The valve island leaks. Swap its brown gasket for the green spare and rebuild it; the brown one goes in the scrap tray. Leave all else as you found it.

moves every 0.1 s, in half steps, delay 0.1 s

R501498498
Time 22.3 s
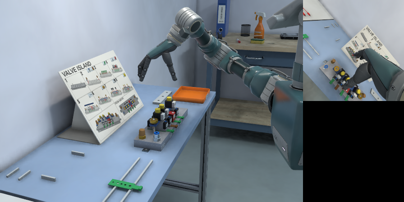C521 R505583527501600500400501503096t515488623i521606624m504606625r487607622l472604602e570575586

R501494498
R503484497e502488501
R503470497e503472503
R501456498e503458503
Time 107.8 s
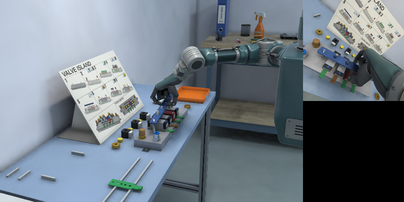C521 R512617548500600500406500533011t518529606i518565608m506545563r490543556l478542551e614568565

hold
R500492502
hold
hold
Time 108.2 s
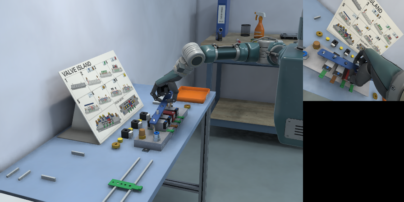C521 R512615549501600500406501533011t519529607i518565608m506545563r490543556l478542551e614567565

hold
R502470501
R500450498
R480444480t500509496i501491496
R457462460498500500500t500505499i500496500e446494499
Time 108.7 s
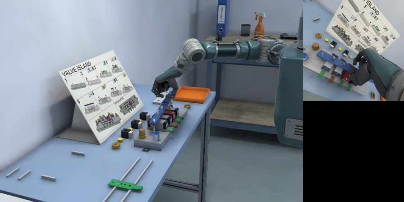C521 R512609549500600500406500534000t518537603i520554603m506545563r490543556l478542551e613566565

R433482441496500501500t499494504i498504505m500499511r500497510l501497509e422496495
R443496449496500501500t499497504i499501505
R472500472t500499503i500499503
Rt500502501i500496501m500500503l500500502
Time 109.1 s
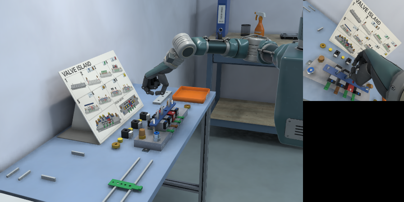C521 R500606539500600498406501534000t518536606i519554608m506543573r490540565l479539559e600565564

Rt500504500i500497500
R501498498t500495500i499509500
Rt499489500i498515499
R499500496t499485500i498519500
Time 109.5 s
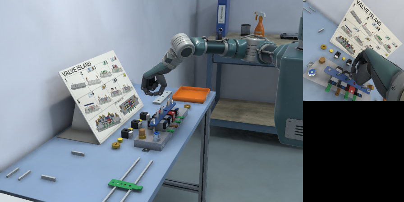C521 R500606539499600497406500534000t518536606i518557608m506543574r490540566l479539560e600566564

Rt499487501i498513500
Rt499492500i499507500
hold
Rt500499500
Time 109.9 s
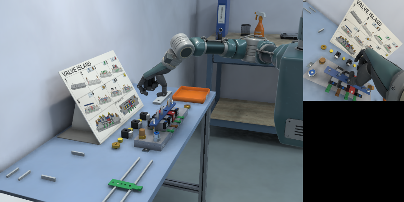C521 R500606539499600497406500534022t516521606i516573608m506543574r490540566l479539560e600566564

hold
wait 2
R515492511t500498500i500502500
R531490525502500500500
R545508538i500501500
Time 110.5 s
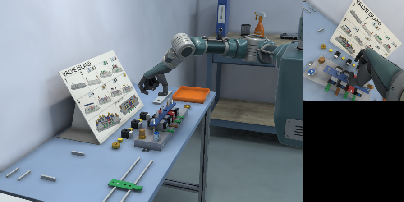C521 R503605542499600498406500534025t517519607i516575608m506543574r490540566l479539560e604565565

R547534539502500500500
R537556532504500499500
R523562519
R512550507
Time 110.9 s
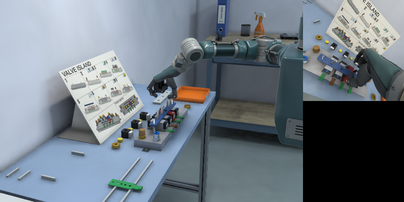C521 R511615549500600500406500534025t517519607i516575608m506543574r490540566l479539560e613567565

R507530502
R504512501
hold
R501500498
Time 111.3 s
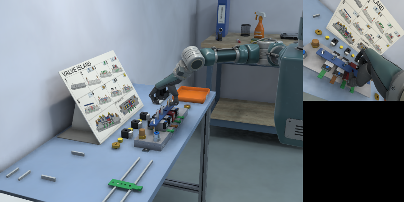C521 R512619549500600500406500534025t517519607i516574608m506543574r490540566l479539560e615568565

Rt500502500i500498500
Rt500503499i500497499l500500499
Rt500502500i500499500l501500500
Rt500503499i501497499l500500499
Rt500500501i500500501l500500501
Rt500502499i500497499l500500499
Rt500499500i500501500l501500500
Rt500499500i500501500
hold
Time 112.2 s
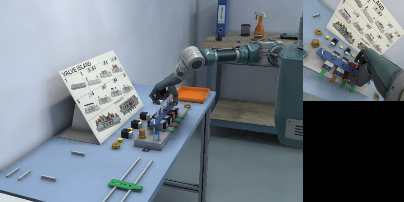C521 R512619549500600500406500534021t517521606i517572607m506543574r490540566l479539559e615568565

R500502498
R501516498
R501534498
R501538498
R501534498t500503500i500497500
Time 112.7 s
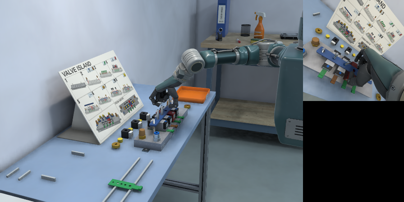C521 R512625549500600500406500534022t517521606i517573607m506543574r490540566l479539559e615570565

R501526498t500505500i500495500
R501520498
R501510498t500501500i500499500
Rt501504498i501496498m500500498r500500498l500500498
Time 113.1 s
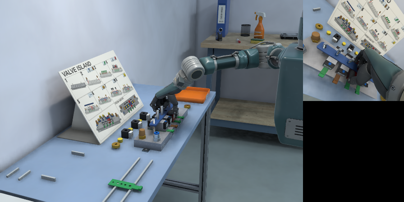C521 R512629549500600500406500534015t517526606i517568607m506543574r490540566l479539559e615572565

Rt501509497i502491496m500500497r500500497l500500497
Rt501509497m500500497r500500497
Rt500508498i501492497m500500497r500500497l501500497
Rt501508498i501492497m500500497r500500497
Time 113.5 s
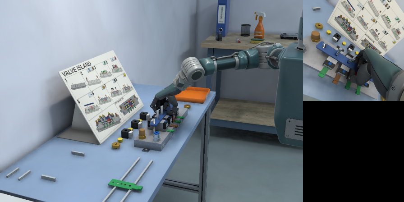C521 R512629549500600500406500534010t517530605i518565606m506543570r490540562l479539556e615572565

Rt501510497i501489496m500500497l501501498
Rm500500497r500500497l500500498
Rt501510496i502488496m500500497l500500498
Rm500500497r500501497l500500498
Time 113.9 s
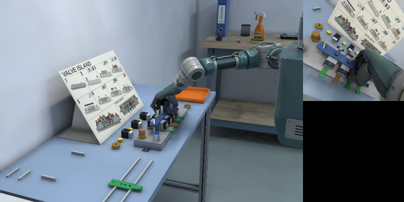C521 R512629549500600500406500534009t517530606i518565607m506543567r490540559l479540554e615572565

hold
Rt501511496i502488495m500501498l500501499
hold
Rm500501498r500501499l500501499
R501496498
R501486498
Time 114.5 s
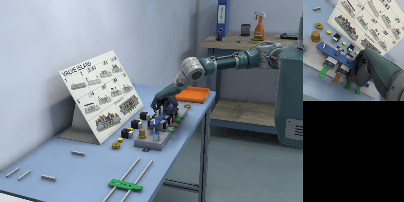C521 R512629549500600500406500534010t517530606i518565607m506545563r490541557l479541551e615572565

R501472498r499501499l500501500e500482502
R501466498e500482502
R501470498
R501482498
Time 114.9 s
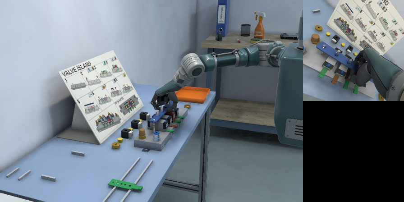C521 R512624549500600500406500534010t517530606i518565607m507545563r490542556l478542551e615569565

R501490498
hold
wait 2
R501482498
R501466498
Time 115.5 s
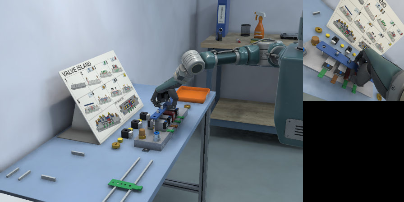C521 R512622549500600500406500534010t517530606i518565607m507545563r490542556l478542551e615568565

R501462498
R501466496
R499456494
R491442490
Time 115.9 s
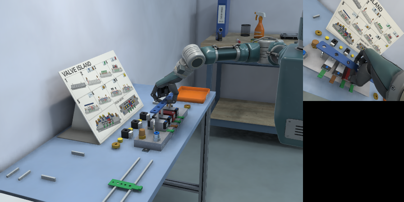C521 R512615549500600500406500534010t517530606i518565607m507545563r490542556l478542551e615566565

R472436472
R451442453
R429466434
R419492426e399500485
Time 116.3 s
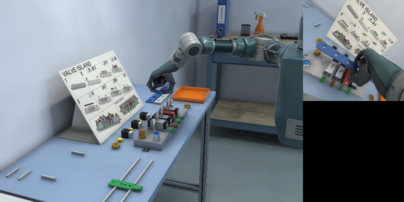C521 R502603541500600500406500534010t517530606i518565607m507545563r490542556l478542551e602565565

R416508423
R416508423
R416508423
R416508423
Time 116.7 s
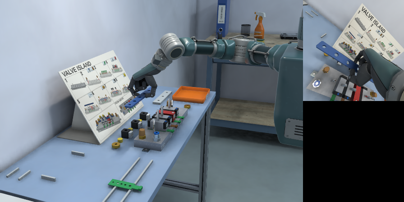C521 R487605527500600500406500534010t517530606i518565607m507545563r490542556l478542551e580566558

R416508423e404502448
R417508420e406500442
R416508423502500501500e411498436
R416508423
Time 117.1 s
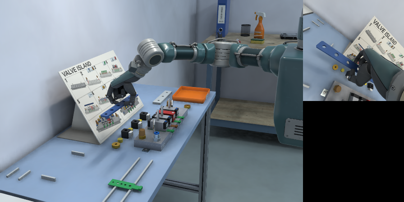C521 R469607512501600500406501534010t517530606i518565607m507545563r490542556l478542551e560567546

R416506423
R416508423
R416508423
R416512423
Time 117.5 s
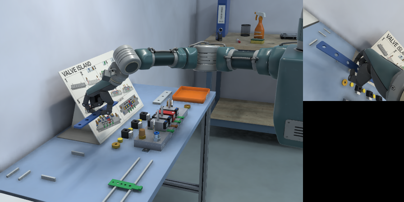C521 R451609496501600500406501534010t517530606i518565607m507545563r490542556l478542551e544567529

R424530429e443504399
R433554439
R447580454
R460596465
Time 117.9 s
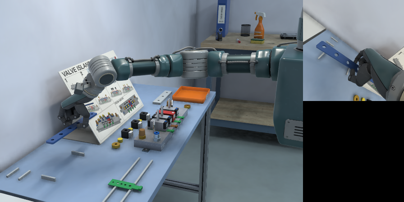C521 R435620481501600501406501534010t517530606i518565607m507545563r490542556l478542551e534570508

R473600476
R481590482
R492568492
R498544499
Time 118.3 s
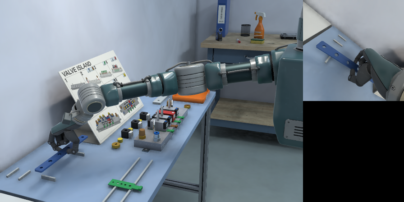C521 R430637477501600501406501534010t517530606i518565607m507545563r490542556l478542551e532578496

R502524501
R504516501t501509496i502491496r500501500
Rt500503499i500497499
R502502500t500499500i500501500r500499500
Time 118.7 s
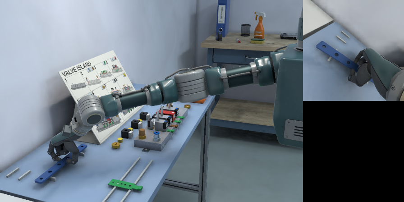C521 R430642477500600501406500534010t517530606i518565607m507545563r490542556l478542551e532580494

Rt500499500r500499500
Rt500498500i500501500
Rt500497500i500502499
Rt499494501i499505499m500500502r500500501l500499501
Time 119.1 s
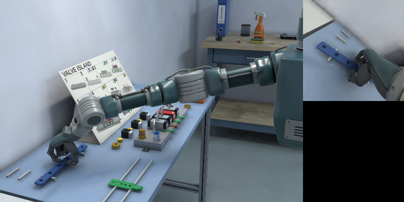C521 R430643477500600501406500534014t517527606i517567608m507545563r490542556l478542551e532580494

Rt499493500i499507500m500499506r500498503l500500503
Ri499505500r500499506l501498505
Ri500502500m500500506r500499504l500499503
R504498501m500500506r500500503l501498504
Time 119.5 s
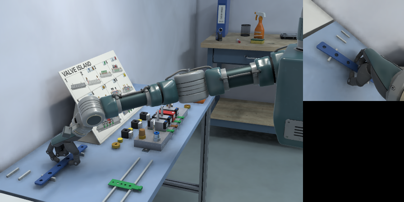C521 R430643477500600501406500534023t516520607i516574607m507544568r490540561l478540555e532580494

Rr500500502
Rm500500503r500500502l501499503
Rr500500502
Rr500500502
